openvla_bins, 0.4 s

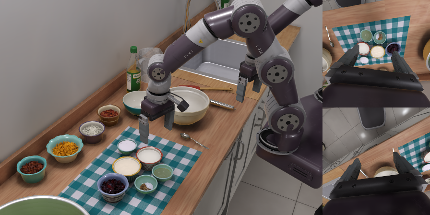R 320 -52 1445, -4 83 55, -71 36 -60, 94. L -15 76 1223, -4 84 55, -71 36 -60, 94. Camera 981, 5 -84 -55

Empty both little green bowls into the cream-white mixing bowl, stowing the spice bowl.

130 118 143 128 124 125 255 127 140 135 130 112 128 243
